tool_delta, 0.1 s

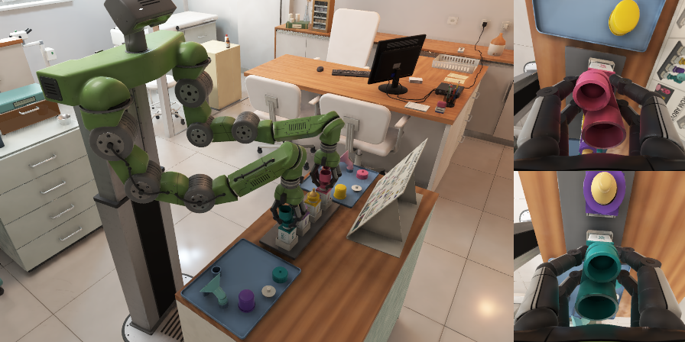R 99 827 963, 0 100 0, 86 0 -51, 23, tips 20 -19 145, 18 20 146, -18 19 145, -18 -20 146. L 256 827 1182, 0 100 -1, 89 0 -46, 26, tips 20 21 146, 18 -21 146, -18 -18 146, -18 18 146. Base. Camera 952, 0 55 84, 100 1 0

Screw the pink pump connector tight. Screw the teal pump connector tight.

R500500500500500500503t500498501i500502500m500502500r500498500 L501500500500500500503t500502499i500498499m500498499r500502499
